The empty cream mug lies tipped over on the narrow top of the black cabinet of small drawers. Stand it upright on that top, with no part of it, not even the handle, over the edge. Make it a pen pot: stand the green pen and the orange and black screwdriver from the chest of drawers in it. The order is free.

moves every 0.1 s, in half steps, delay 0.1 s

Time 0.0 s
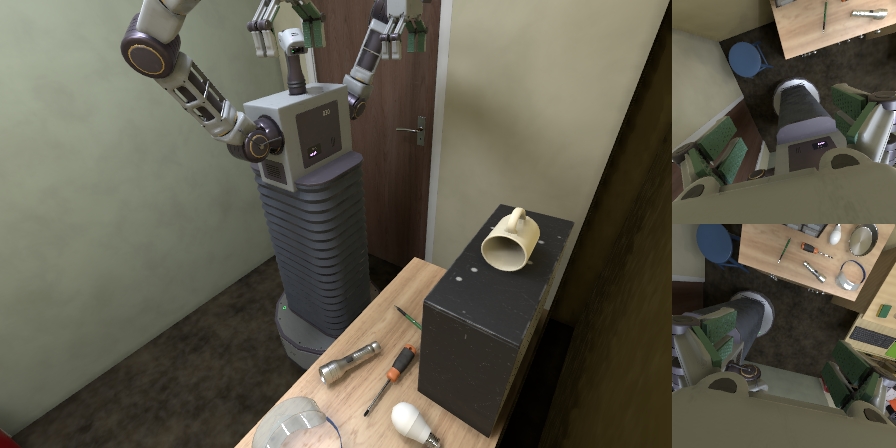C533 R477512425500600500434500425112e394503456 L543527486500600500435500424112e546499583

R499496504 L499498504
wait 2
R496496502498500499500
R494496501500502497500
R491496498500502497500
R490494497500502497500
R487494494499504494500
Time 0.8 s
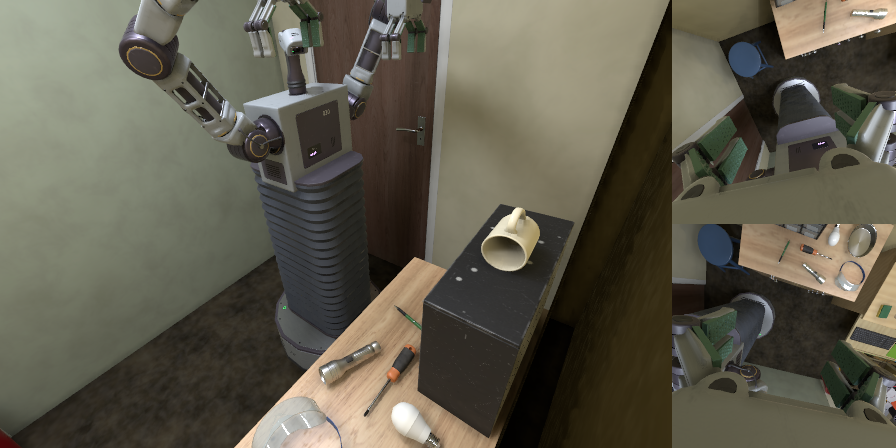C533 R475512424502600500433501426112e393504456 L543527486500600500435500424112e546499583

R484494495499504494500
R482494493499504494500e486506502
R481492492499504492500e485506503
R479492491499504492500e482508501
R476492488499506492500
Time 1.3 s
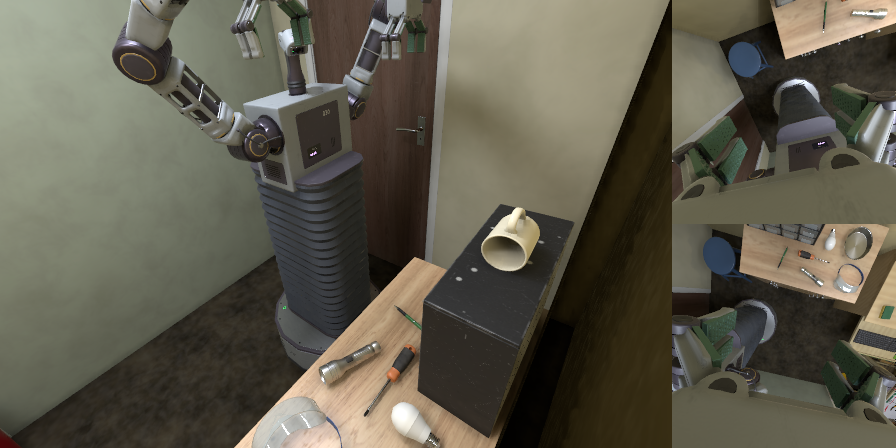C533 R471511421509600500431506428112e388506456 L543527486500600500435500424112e546499583

R476492486499506492500
R473494486499506489500
R473494486499506489500e473516499
R471494485499506489500e474516500
R470496483500506487500e474520497
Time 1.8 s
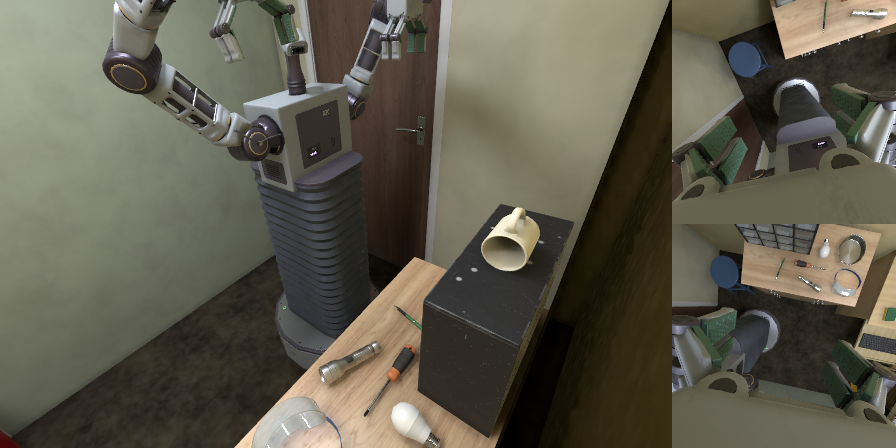C533 R464510416518598498427512432112e381510455 L543527486500600500435500424112e547499583

R470498483500506487500e473524496
R468498482500506487500e471524495
R468498482500506487500e469526493
R468500482501506486500e471530492
R469502481500506484500e471532492
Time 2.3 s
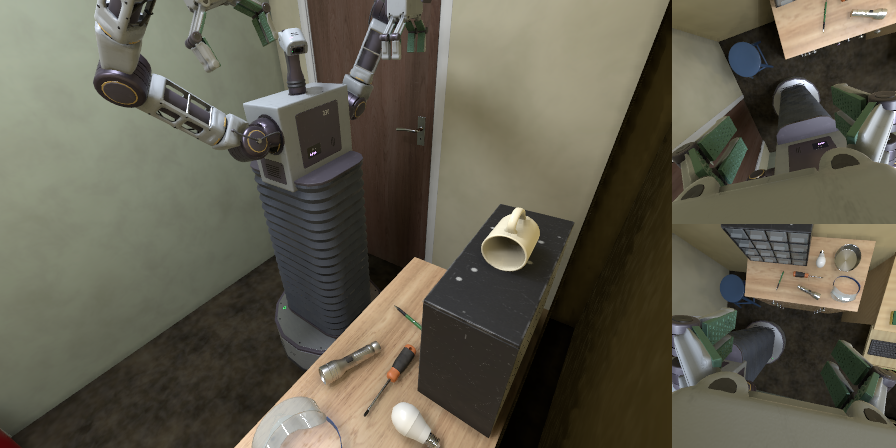C533 R455511410531595498426522437112e372517454 L543527486500600500435500424112e547499583

R471504479500506484500e471534492
R471504479501506483500e472536490
R472506480503506484500e475538490
R475508480503504484500e477538487
R478508480501504483500e478540485
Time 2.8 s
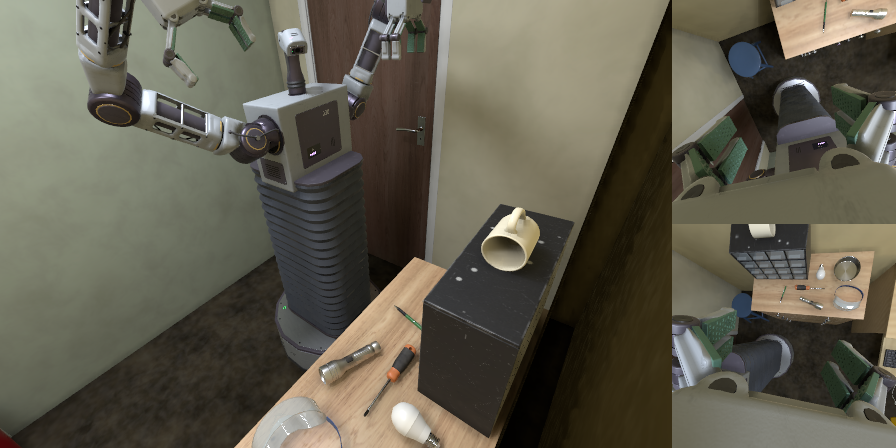C533 R448513403545589497427535441112e364527452 L543527486500600500435500424112e547499583

R482510481501504483500e478544485
R484512482501502483500e483544483
R489512481501502483500
R492512481504502483500
R498512483504500483500
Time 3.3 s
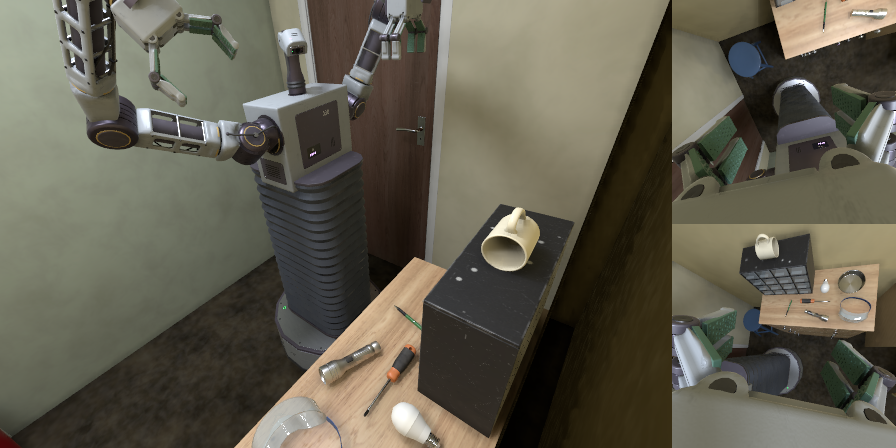C533 R444517397559580498433548443112e358540448 L543527486500600500435500424112e547500583

R501512486501498483500
R506512487501498483500
R512510489501498483500
R517508488503498484500
R522506492503496484500
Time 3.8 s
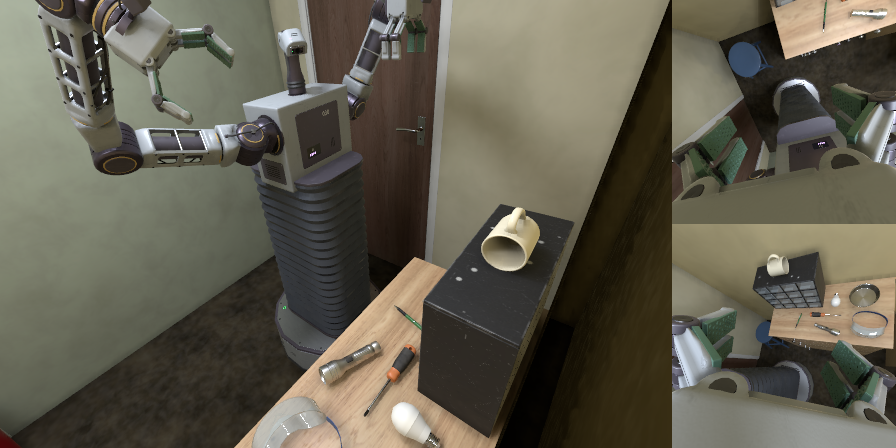C533 R446521392572569500443560444112e357554441 L543527486500600500435500424112e547500583

R528504494501494483500
R534502499501494483500e515540471
R537500502500494484500e519540469
R542496505500494484500e528534466
R547492509498492486500e532534464
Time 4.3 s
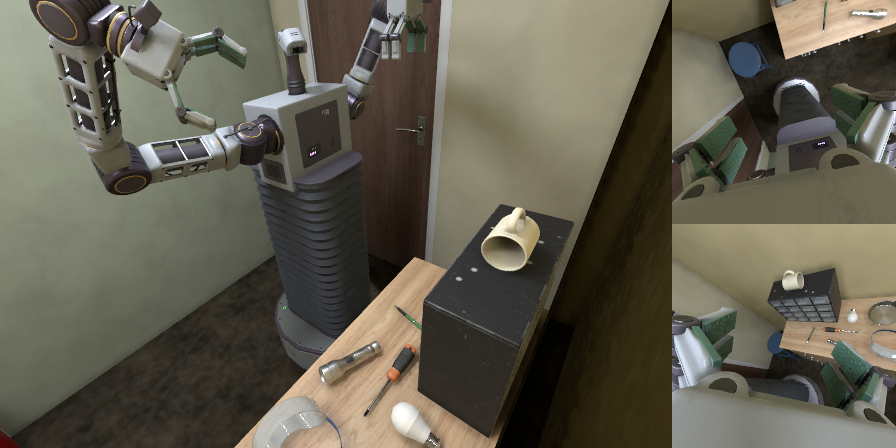C533 R455522390582557505456568442112e360564434 L543527486500600500435500424112e547499583

R548488513498490486500e536532465
R548478513503492484500e536524468
R536468506513500484500e538522472
R515452494527510483500e536516475
R497444485539514483500e532510479
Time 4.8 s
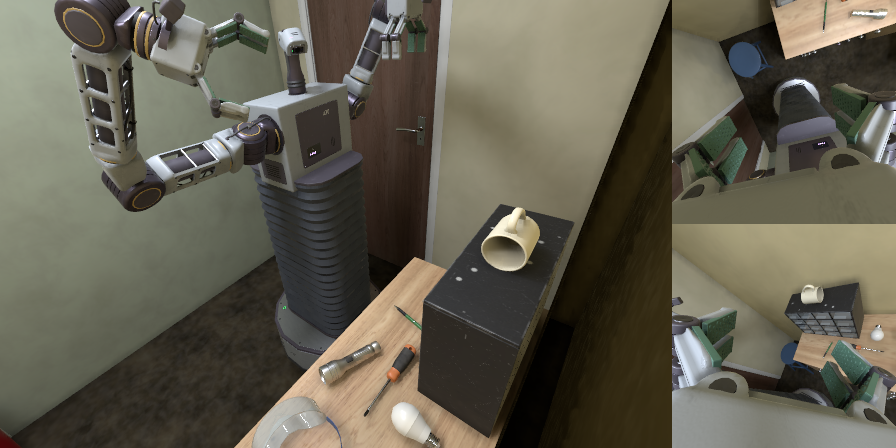C533 R466517391589545512468577445112e370571425 L543527486500600500435500424112e547499583

R486444479545514485500e528506484
R485446480547514486500e527502483 L499496504
R488450483548512488500e529502483
R494456488547506489500e529502483
R500460497547502492500
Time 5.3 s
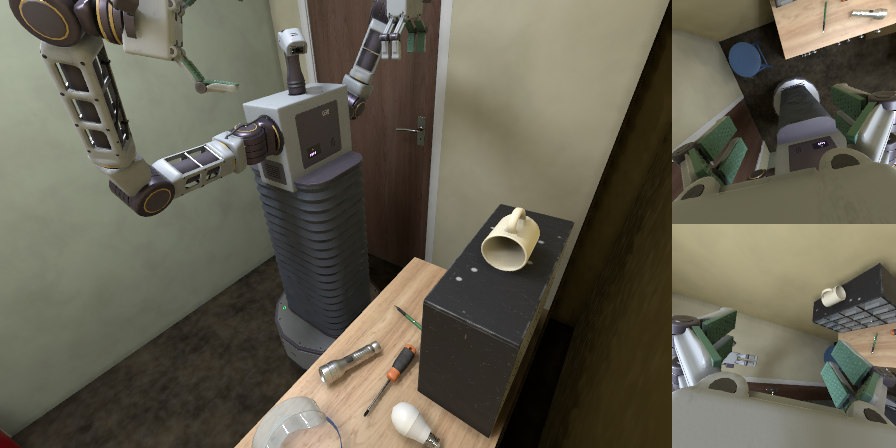C533 R463503385595528516474596488112e377573420 L543527486500600500435500424112e547499583

R503464503548498495500
R506468505548494498500
R508470506548492498500
R511472506547490499500
R515476504547490502500
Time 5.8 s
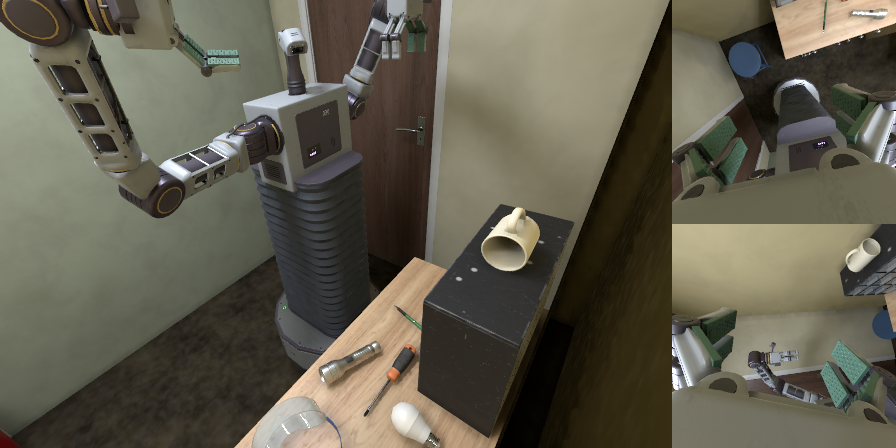C533 R465495385594514530476592531112e386572416 L543527486500600500435500424112e547499583

R534490496545490508500
R572516481537494514500
R605544469523498519500
R616560467512500523500
R612564472507502523500
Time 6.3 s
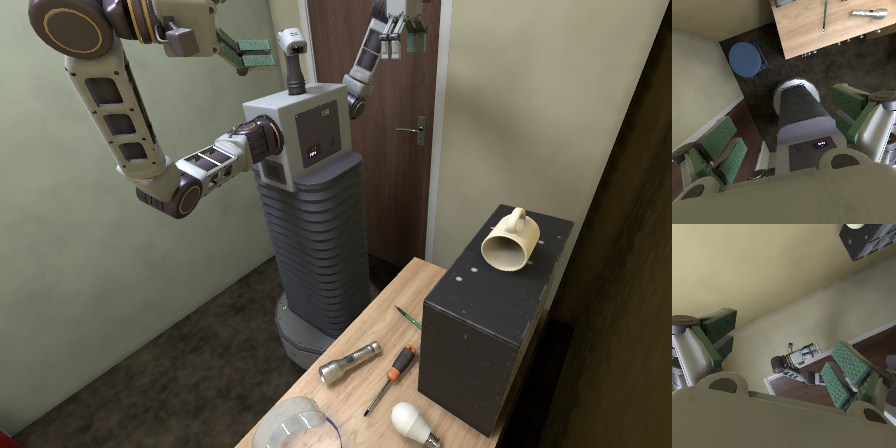C533 R482500379591514540463573557112e399571411 L543527486500600500435500424112e547499583

R606564477504504524500e550488492
R599564485502506522500
R593564490500506523500
R590564493500504523500e552490496
R586564495498504524500e547484499
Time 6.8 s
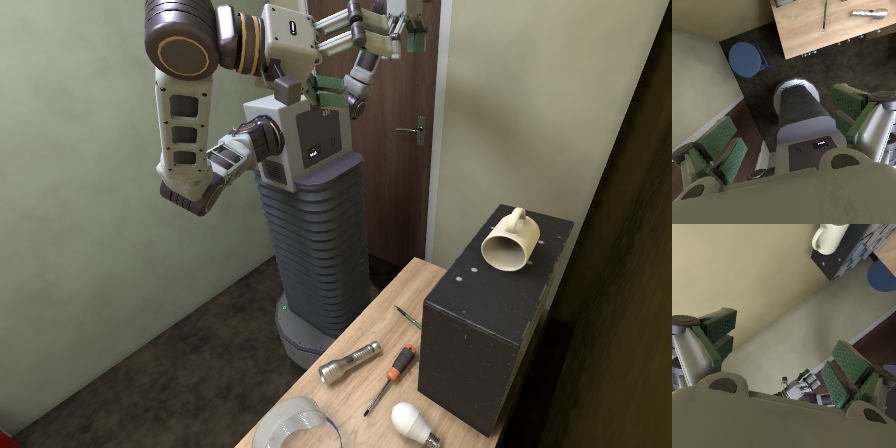C533 R510518374586533538450561561112e413569408 L543527486500600500435500424112e547499583

R579562497497506523500
R571560501495504522500
R564556503494504521500
R559552504494504521500e539488506
R555550505494506521500e537484504
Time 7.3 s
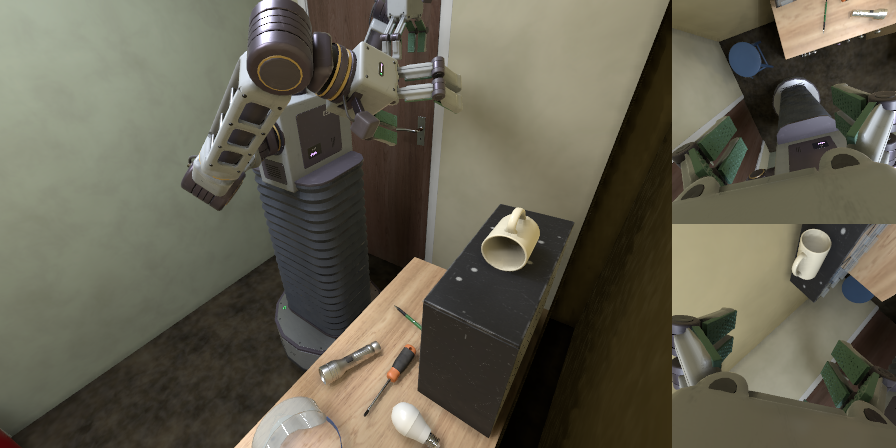C533 R531535372579551535440551561112e425566408 L543527486500600500435500424112e546499583

R550548504492506519500e540484504
R545544505492504517500e540488504
R537542504492504517500e533490506
R535536505492504517500
R530532504493504515500
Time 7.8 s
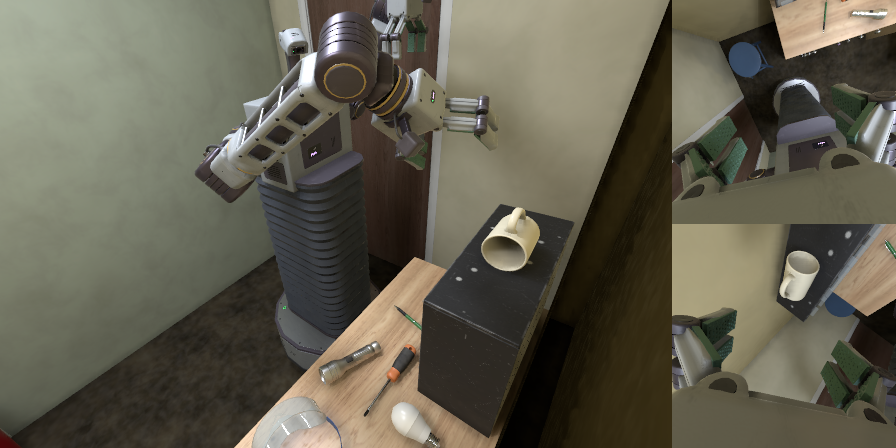C533 R544549373570566528434544561112e434563410 L543527486500600500435500424112e546499583

R527530504492504514500
R525528504493504512500
R520524503493502512500
R517520504492502509500e522486508
R515516504494502508500
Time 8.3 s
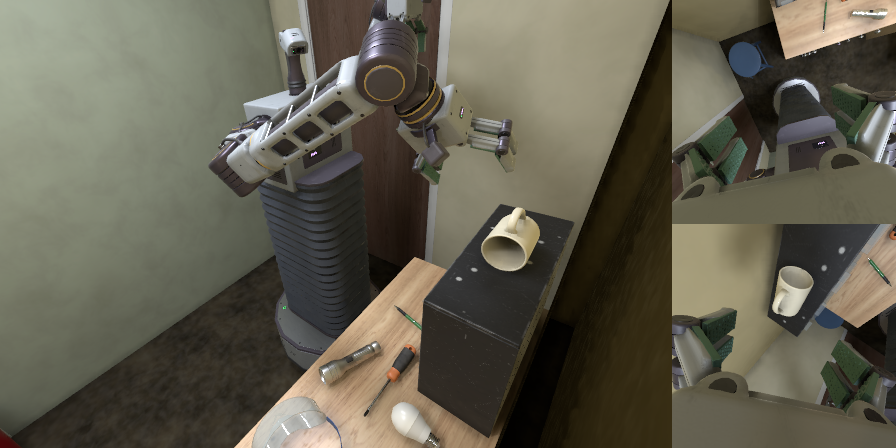C533 R551557372561576522430539560112e441561411 L543527486500600500435500424112e546499583

R512514504494502508500
R510512503494502508500
R507510503495502506500
R505506504496502505500
R505504504497502503500
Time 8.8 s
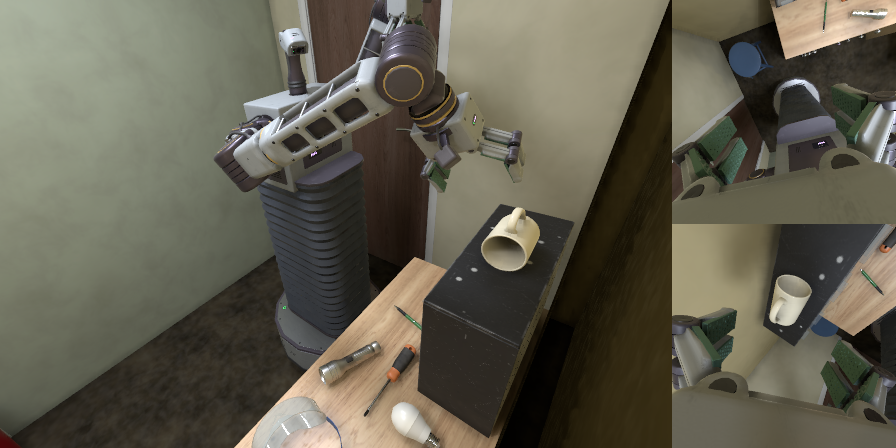C533 R554562372557581517429538559112e444559412 L543527486500600500435500424112e546499583

R503502505497502503500
R502500504
hold
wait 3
R498496506
R498494509
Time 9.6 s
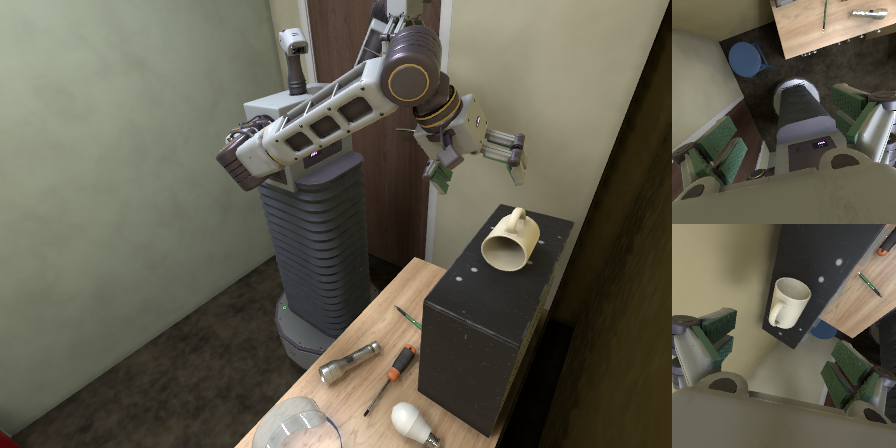C533 R554562372555582515429537559112e445559413 L543527486500600500435500424112e546499583

hold
hold
hold
R511516506
R522540508
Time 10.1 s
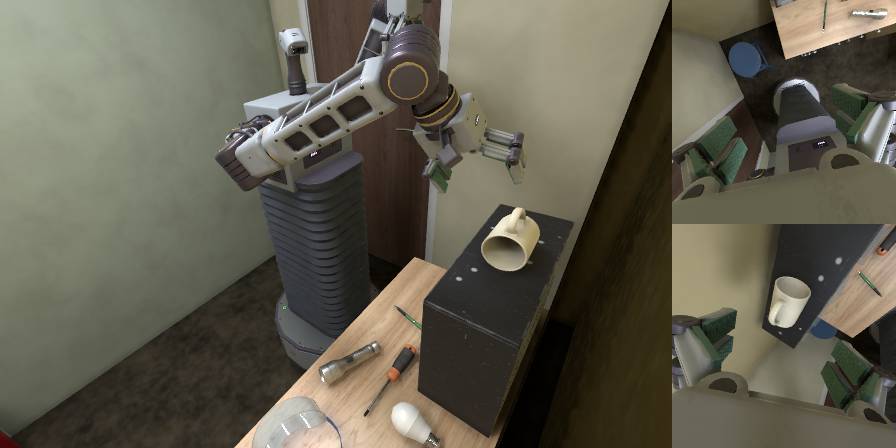C533 R555562373556582515429537559112e445559413 L543527486500600500435500424112e546499583

R533564506500502500500
R539574506
R543580507498504499500
R542580508498504499492
R542574511
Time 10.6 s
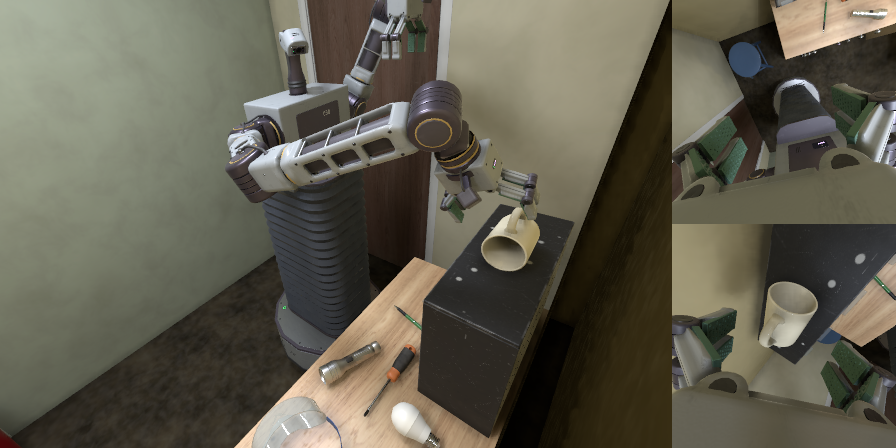C533 R565582373556582514430537561112e448566412 L543527486500600500435500424112e546499583

R540566511
R534550512
R525534510
R512516507
hold
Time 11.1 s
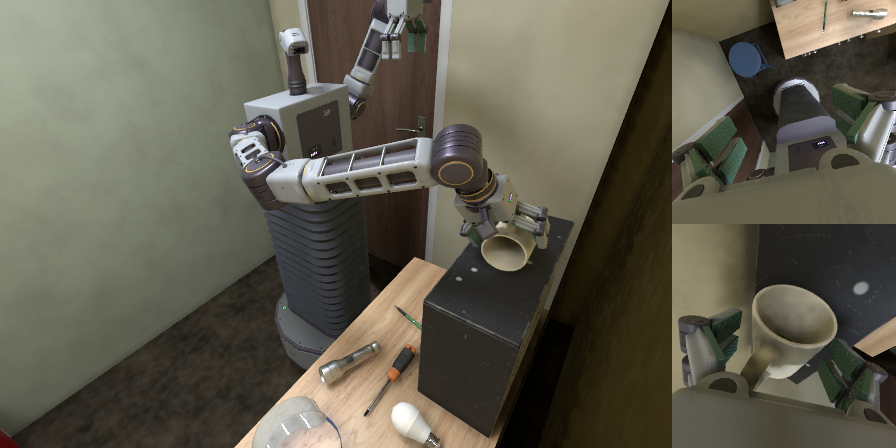C533 R574597375556582514430537561104e454573414 L543527486500600500435500424112e546499583

hold
R497494503500500500460
R499496504500500500460
R499496504500500500460
R499496504500500500460
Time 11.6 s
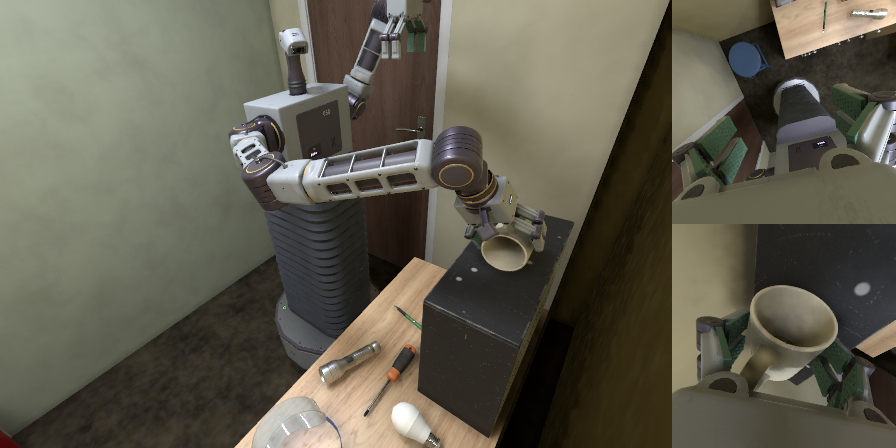C533 R574597375556582514430538561082e454573414 L543527486500600500435500424112e546499583

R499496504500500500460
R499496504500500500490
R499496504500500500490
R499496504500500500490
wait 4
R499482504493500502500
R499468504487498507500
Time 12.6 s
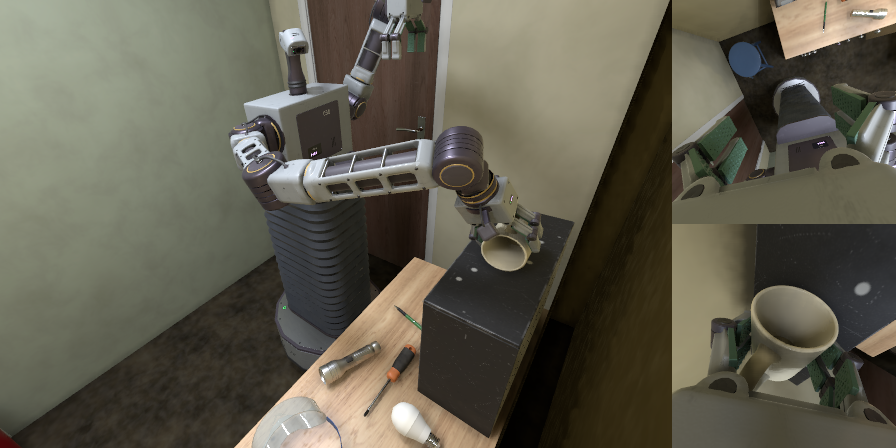C533 R574597375555582514430537561077e455573414 L543527486500600500435500424112e546499583

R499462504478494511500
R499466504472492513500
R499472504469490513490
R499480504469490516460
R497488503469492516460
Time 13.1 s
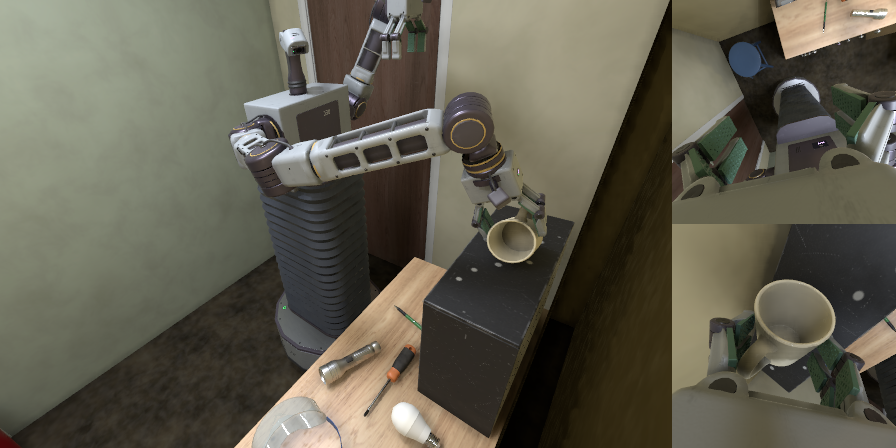C533 R574590375546589497422542546078e458566416 L543527486500600500435500424112e546499583

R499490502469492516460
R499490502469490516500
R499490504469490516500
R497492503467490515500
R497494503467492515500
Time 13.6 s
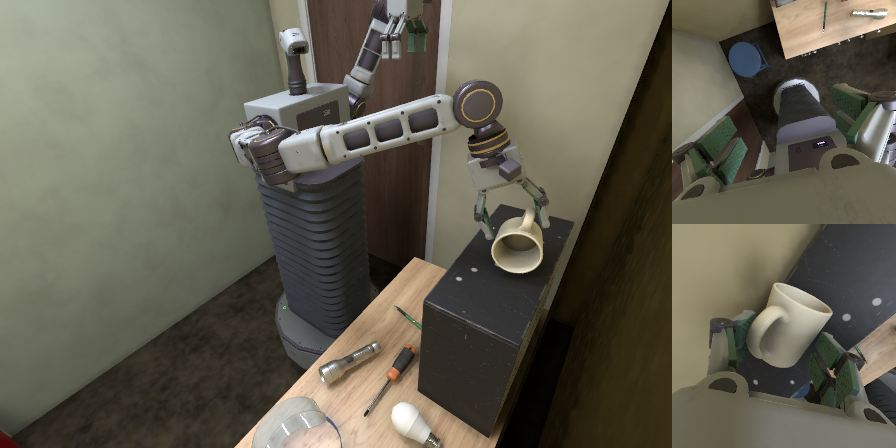C533 R574588375534591474413540527078e460560418 L543527486500600500435500424112e546499583

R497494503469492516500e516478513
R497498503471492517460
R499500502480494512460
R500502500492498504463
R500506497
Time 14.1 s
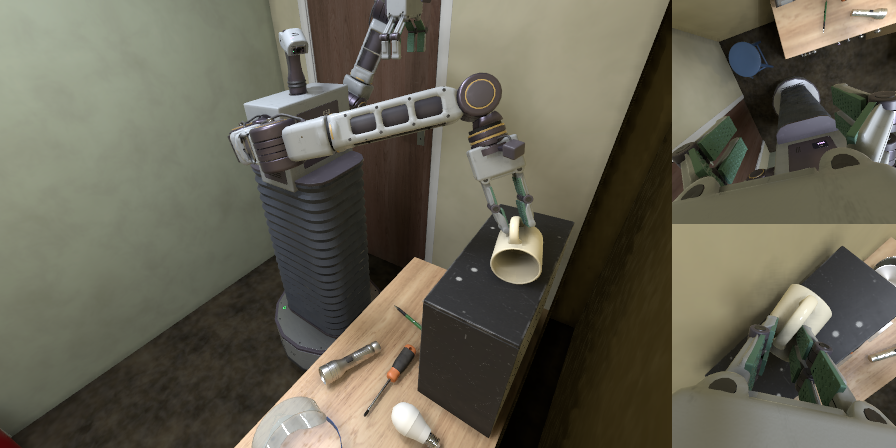C533 R574586375526585454407534511023e461556420 L543527487500600500435500424112e546499583

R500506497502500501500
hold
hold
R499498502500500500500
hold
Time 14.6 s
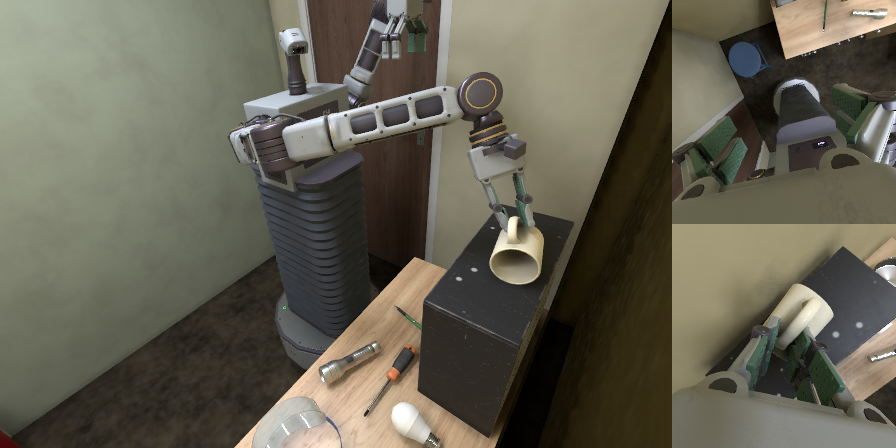C533 R574586375526585455407534511023e461555420 L543527486500600500435500424112e546499583

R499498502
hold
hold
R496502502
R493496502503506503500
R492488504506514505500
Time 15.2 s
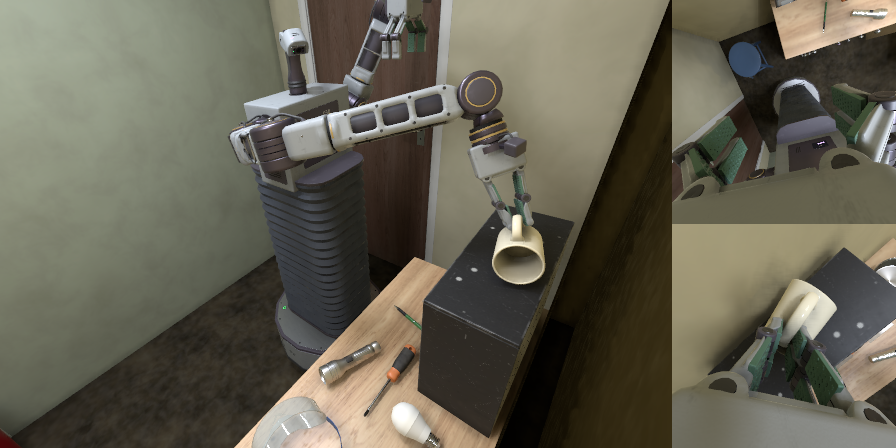C533 R575585375527585455407535511016e461555420 L543527486500600500435500424112e546499583

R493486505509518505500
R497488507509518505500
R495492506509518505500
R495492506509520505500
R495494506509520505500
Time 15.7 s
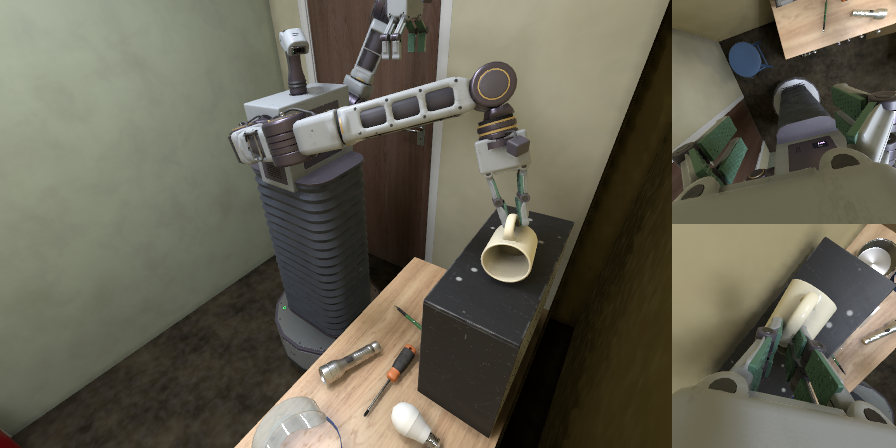C533 R573584375516590459408529528016e468554424 L543527486500600500435500424112e546499583

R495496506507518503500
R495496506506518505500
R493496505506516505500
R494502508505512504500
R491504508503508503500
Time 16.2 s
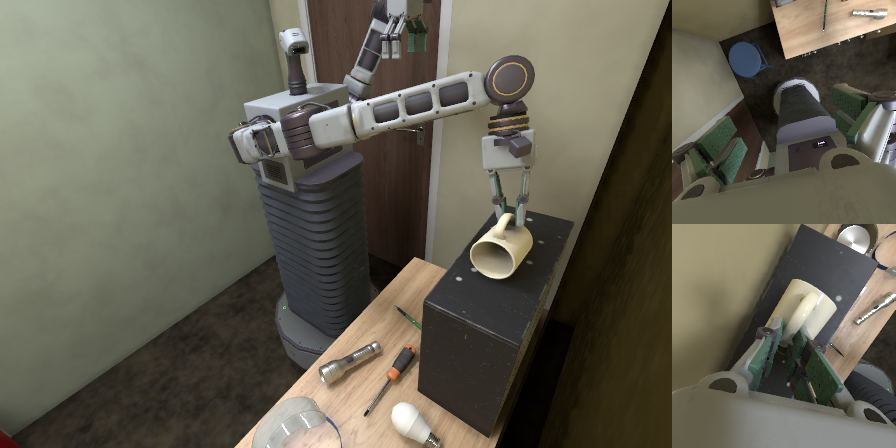C533 R573584376505594465414521546016e477553431 L543527486500600500435500424112e546499583

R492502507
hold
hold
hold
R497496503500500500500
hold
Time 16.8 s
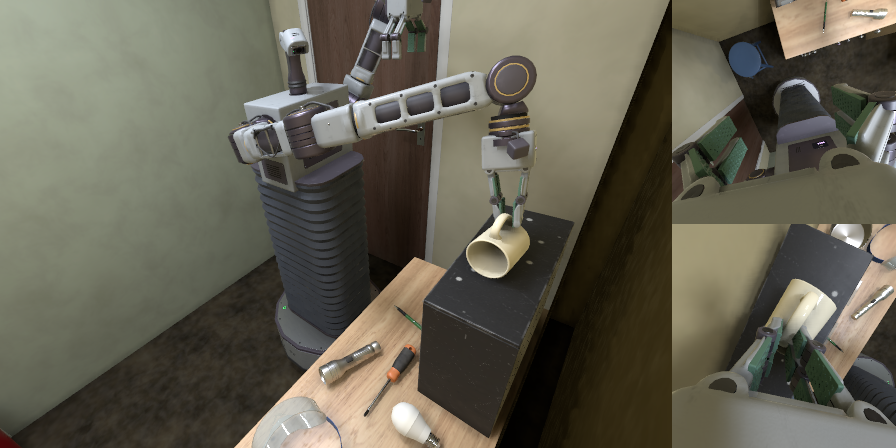C533 R572585376503594466415520549016e478554432 L543527486500600500435500424112e546499583

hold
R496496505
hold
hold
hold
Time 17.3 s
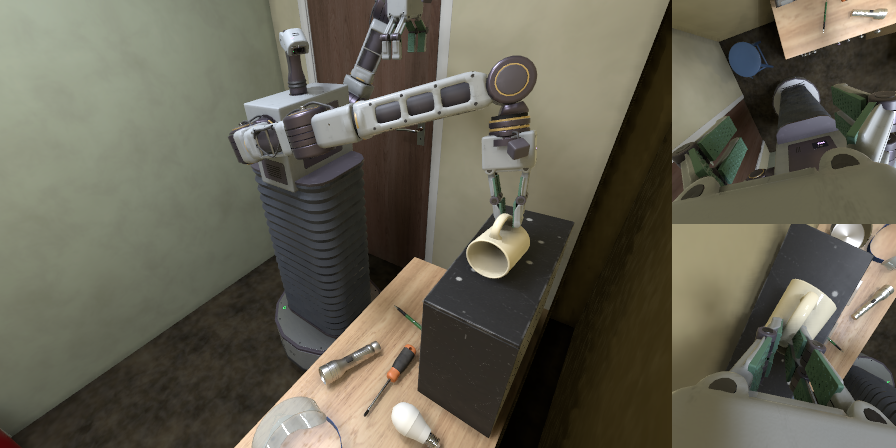C533 R572585376503594467415520549016e478554432 L543527486500600500435500424112e546499583

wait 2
R496496505500500500540
R496496505500500500540
R496498505500500500540
R497498503500500500540
R497498503500500500532
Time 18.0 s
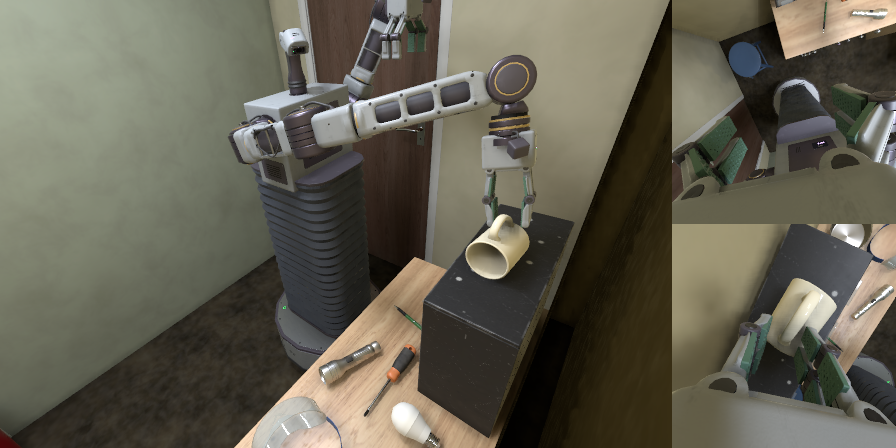C533 R572584376503594467415520549052e478554432 L543527486500600500435500424112e546499583

hold
hold
hold
R493500502503502497528
R488504498508502493500
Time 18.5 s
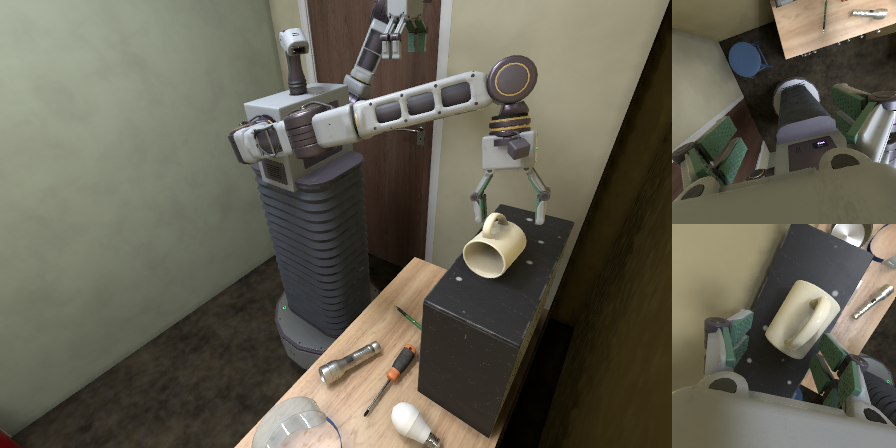C533 R572584376503594467415520549084e478554432 L543527486500600500435500424112e546499583

R484504495516504490500
R479500491523506485500
R478498490525506482500
R477498487526506480500
R479500488528506479500
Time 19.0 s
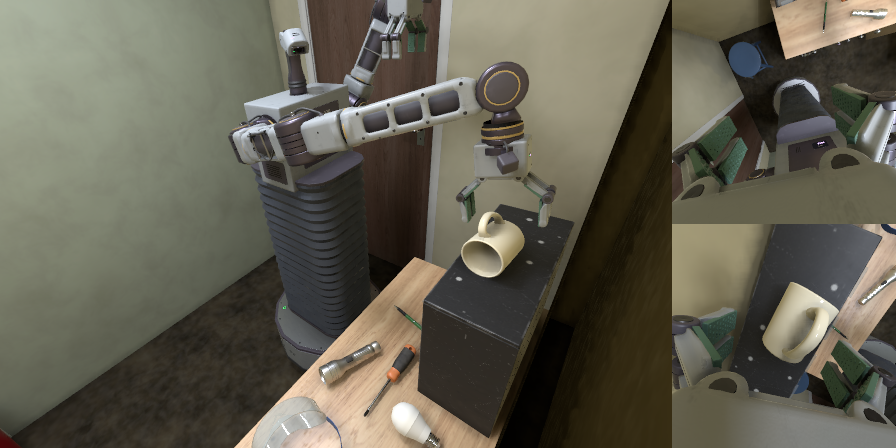C533 R569586374513597482420521556112e472555427 L543527486500600500435500424112e546499583

R478498490528506479500
R478498490526506480500
R478498490526506480500
R479498491526506480500
R479496491526506480500
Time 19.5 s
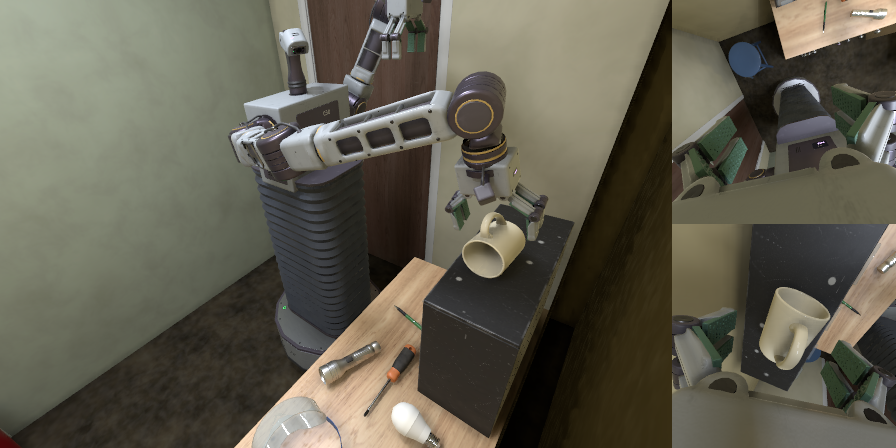C533 R563586370531595505427520566112e464560420 L543527486500600500435500424112e546499583

R482498493522506482500
R485496496517504485500
R490498500511502493500
hold
R499496507501500498500
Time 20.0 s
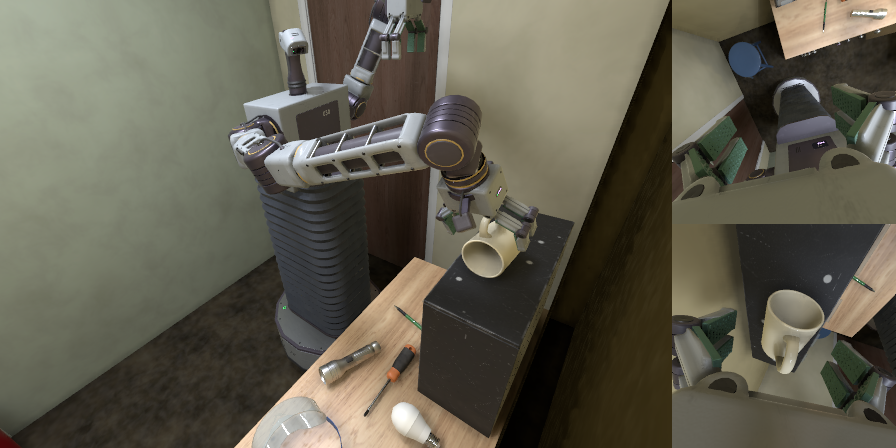C533 R559586367544587520433517572112e458564416 L543527486500600500435500424112e546499583

hold
hold
hold
hold
hold
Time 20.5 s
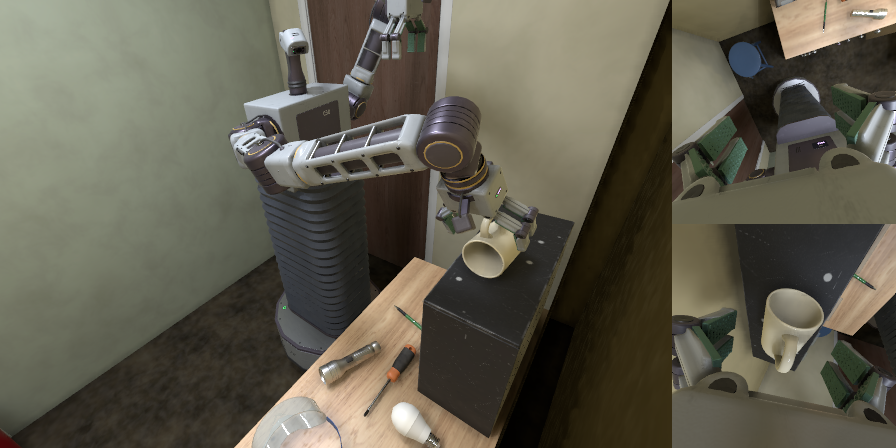C533 R559586367545587521433517572112e458564416 L543527486500600500435500424112e546499583

R506514512
R513532518502500501492
R519546521
R522548520
R519542518
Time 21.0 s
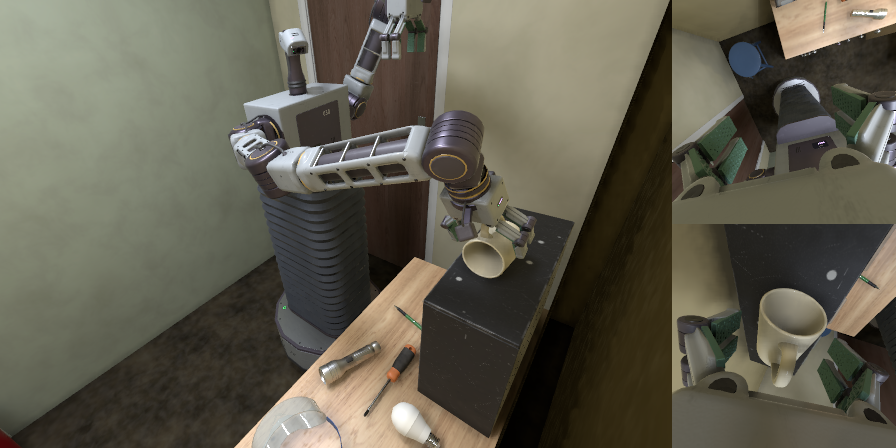C533 R562592369544587522433516572104e458567416 L543527486500600500435500424112e546499583

R514528514500500500500
R507514508
R501502506
hold
R498496506500500500460
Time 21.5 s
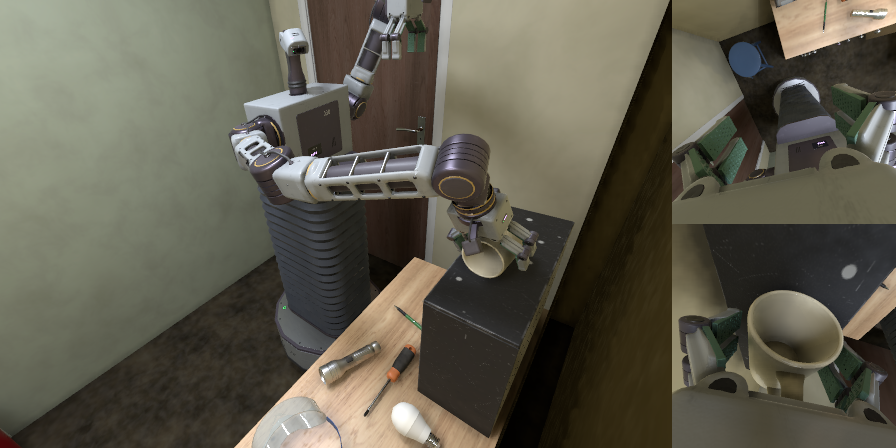C533 R566600371544587522433516573104e459571416 L543527486500600500435500424112e546499583

R499496504500500500460
R499496504500500500460
R499496504499500502460
R498496506499500502460
R498496506500500500490
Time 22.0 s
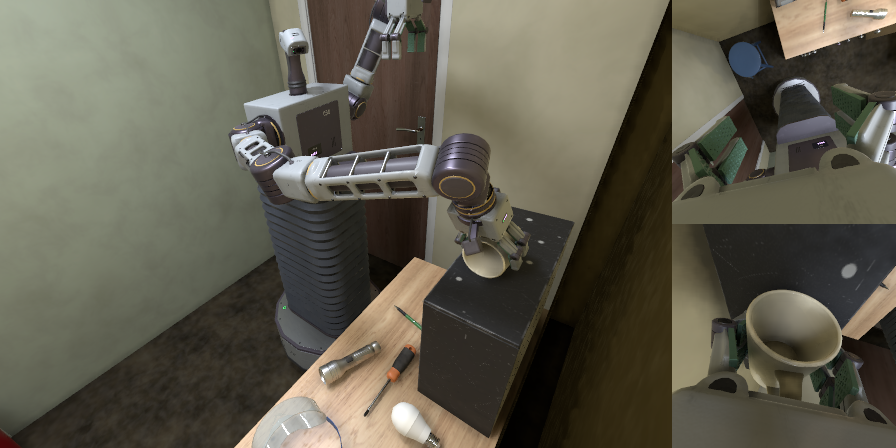C533 R566600371544587522433515573076e459571416 L543527486500600500435500424112e546499583

R498496506498500499490
R499496504498500499490
hold
hold
hold
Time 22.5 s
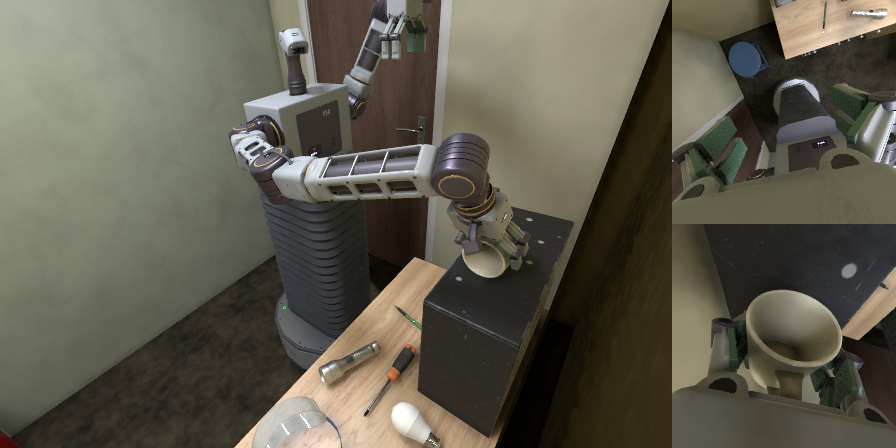C533 R566600371544587522433516573077e459571416 L543527486500600500435500424112e546499583

hold
hold
R499482504495498503500
R499468504487496507500
R499462504478492511500
R497466503472488513500
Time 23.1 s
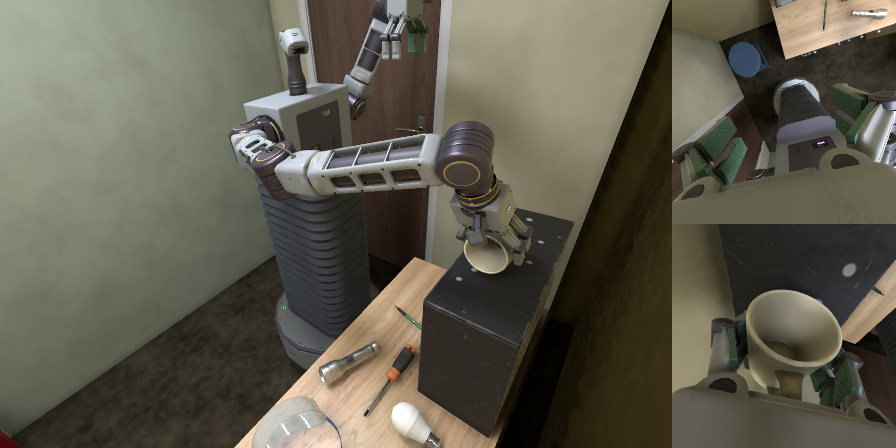C533 R566597371540590517431518570077e460568417 L543527486500600500435500424112e546499583

R499472502469488516500
R500478500469488516500
R498484499469488516500
R499486502469486516500
R499486502469486516500
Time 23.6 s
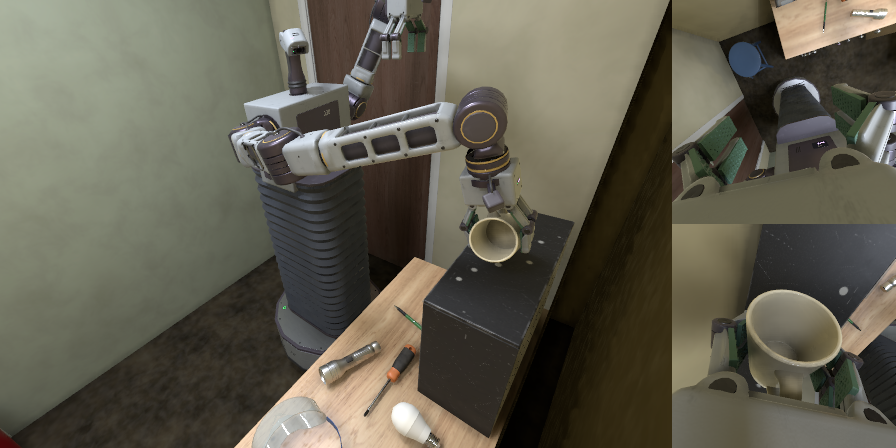C533 R566592370526596494420525555077e464562420 L543527486500600500435500424112e546499583

R499486502467488515500
R499488502467488515500
R498490499470488515500
R498492499470488515500
R500492500469488516500
